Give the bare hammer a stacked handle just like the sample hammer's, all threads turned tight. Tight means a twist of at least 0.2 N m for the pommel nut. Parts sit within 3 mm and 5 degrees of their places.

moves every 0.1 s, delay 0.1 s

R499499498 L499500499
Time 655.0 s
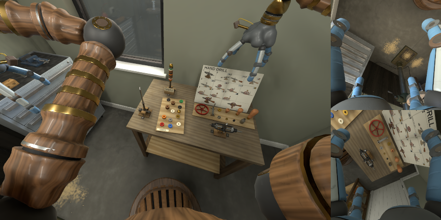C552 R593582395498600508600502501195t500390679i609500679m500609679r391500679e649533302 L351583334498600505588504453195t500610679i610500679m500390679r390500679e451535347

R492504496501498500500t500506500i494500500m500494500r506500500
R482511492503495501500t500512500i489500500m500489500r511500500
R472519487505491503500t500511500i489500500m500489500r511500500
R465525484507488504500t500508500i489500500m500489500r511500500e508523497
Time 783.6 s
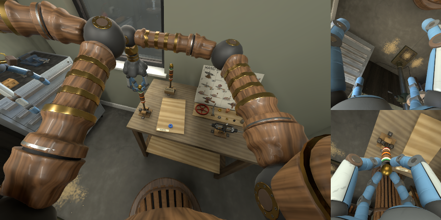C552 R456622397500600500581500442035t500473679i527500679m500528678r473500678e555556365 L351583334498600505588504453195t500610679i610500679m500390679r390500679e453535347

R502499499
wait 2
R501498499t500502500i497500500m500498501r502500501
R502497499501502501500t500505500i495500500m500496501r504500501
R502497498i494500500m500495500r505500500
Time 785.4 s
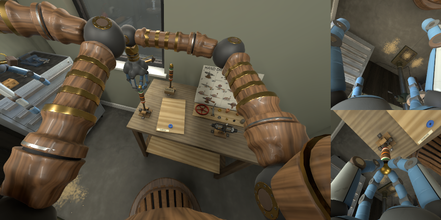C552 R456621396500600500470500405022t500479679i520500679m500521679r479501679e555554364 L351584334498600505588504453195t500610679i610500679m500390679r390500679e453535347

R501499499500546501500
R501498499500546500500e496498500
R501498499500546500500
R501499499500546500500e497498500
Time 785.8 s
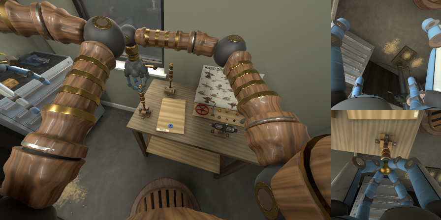C552 R456621397500600500415500447022t500479679i520500679m500521679r479501679e556553364 L351583334498600505588504453195t500610679i610500679m500390679r390500679e452535347

R501499499500546500500
R501499499500546500500e499496499
R501499499500546501500
R501499499500546500500e499497499
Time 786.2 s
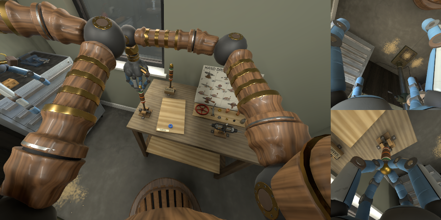C552 R456621396500600500401500514022t500479679i520500679m500521679r479501679e555551364 L351584334498600505588504453195t500610679i610500679m500390679r390500679e453535347

R501498499500547500500
R501498499500547500500e499496499
R502499499500548501500e497489499
R502499499500548501500e498487498
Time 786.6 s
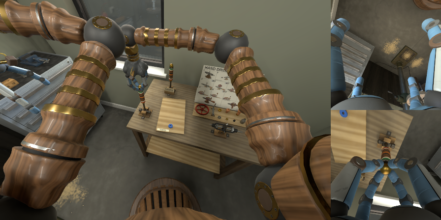C552 R456621396500600500434500575022t500479679i520500679m500521679r479501679e555549364 L351584334498600505588504453195t500610679i610500679m500390679r390500679e453535347

R502498499500548500500e497489498
R501499499500548500500i488500494m499490495r511498494e494477495
R501499499500548500500e493471493
R502498499500549501500e494480495
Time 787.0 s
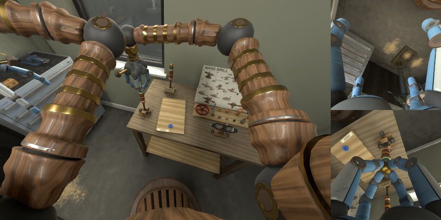C552 R456621396500600500502500600022t500479679i520500679m500521678r479500679e554540362 L351584334498600505588504453195t500610679i610500679m500390679r390500679e453535347

R502498499500549501500
R502499499500548500500e495493498
R502499499500548500500
R501499498500548500500e495491497
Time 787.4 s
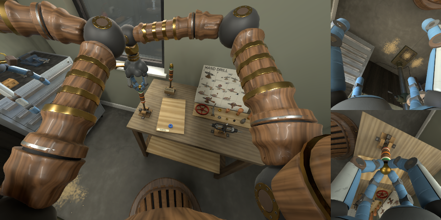C552 R456621397500600500569500573022t500479679i520500679m500521678r479500679e553533360 L351583334498600505588504453195t500610679i610500679m500390679r390500679e453535347

R501499498500548500500
R501498498500548500500e494492497
R501498499500541500500
R501499498500530500500e494495498
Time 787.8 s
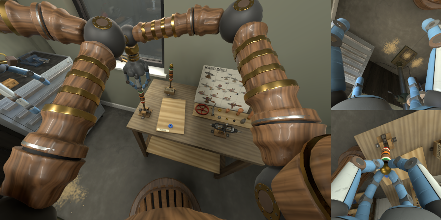C552 R456621397500600500600500509022t500479679i520500679m500521678r479500679e551528358 L351584334498600505588504453195t500610679i610500679m500390679r390500679e453535347

R501499498500523500500e490483493
R501498498501514500500e489482492
hold
Rt500507496i488499494r511500495
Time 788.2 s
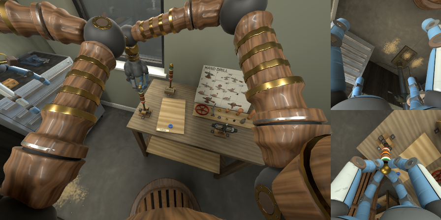C552 R456621397500600501598500480022t500479679i520500679m500521678r479500679e548521356 L351583334498600505588504453195t500610679i610500679m500390679r390500679e453535347

hold
Rt500506497i491499496m500492497r509500496
R501498499500497500500t500502499i496500498m500497499r504500498
R501499499500495500500t500499500i501500500m500501500r499500500
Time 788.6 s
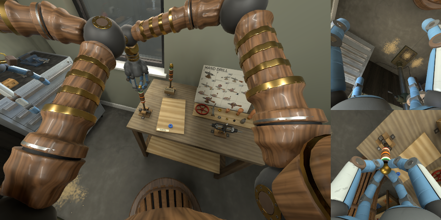C552 R456621396500600500598500481022t500479679i520500679m499521679r479500679e548520355 L351583334498600505588504453195t500610679i610500679m500390679r390500679e453535347

R501499499500494500500t500499500i501500500
R501499499500492500500t500498500i502500500m500502500r498500500
R502499499500487500500t500498500i502500500m500502500r498500500e500506503
R502499499500479500500t500495500i506500499m500505499r495500499
